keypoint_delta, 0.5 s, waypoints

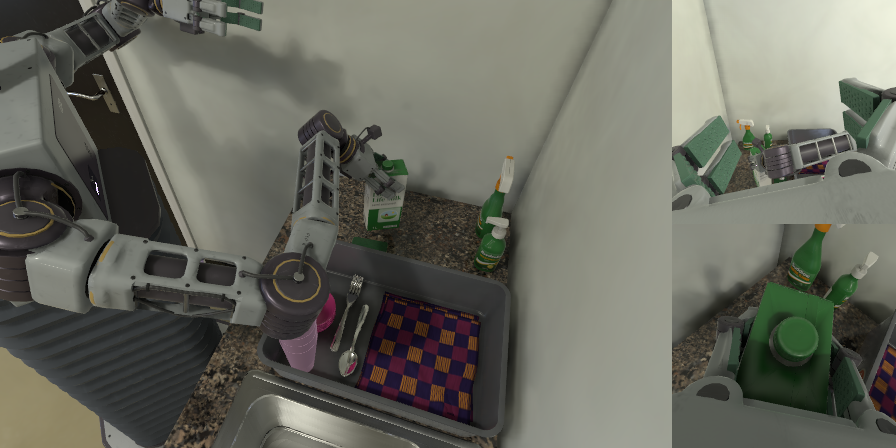R 132 696 745, 72 69 10, 13 0 -99, 59. L -165 319 769, 92 7 -39, -35 -32 -88, 112. Camera 893, 0 76 65, 100 0 0

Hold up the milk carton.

R525430445522499439478499459 L557568506496533507488513473
